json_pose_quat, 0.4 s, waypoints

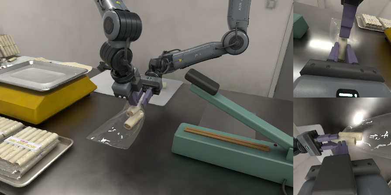R 439 -36 91, -47 5 -88, 88 -10 -47, 2. L 399 -31 65, 91 -11 -40, -11 -99 0, 24. Base. Camera 1076 210 433, -86 -27 -43, -30 95 1
{"right": {"position": [0.439, -0.036, 0.091], "rotation": [0.180, -0.723, -0.647, 0.162], "gripper": 0.002}, "left": {"position": [0.399, -0.031, 0.065], "rotation": [0.032, 0.835, -0.048, 0.547], "gripper": 0.024}, "base": [0.000, 0.000, 0.000]}

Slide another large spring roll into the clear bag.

{"right": {"position": [0.438, -0.036, 0.091], "rotation": [0.185, -0.722, -0.645, 0.169], "gripper": 0.000}, "left": {"position": [0.413, -0.033, 0.064], "rotation": [0.030, 0.833, -0.049, 0.551], "gripper": 0.023}}
